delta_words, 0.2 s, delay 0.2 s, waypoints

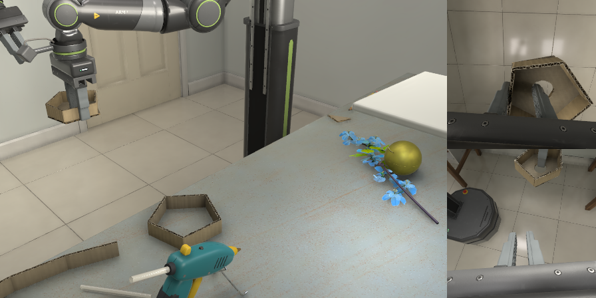R -488 302 1023, 54 79 -28, -46 0 -89, 15. L -311 369 847, -1 100 0, -66 0 75, 35. Camera 445, 0 48 88, 100 0 0

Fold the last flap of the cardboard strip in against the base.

R left 22 up 8 away 10 tipaway 1 cw 3 tipleft 2 L right 28 up 4 near 20 ccw 10 close 3
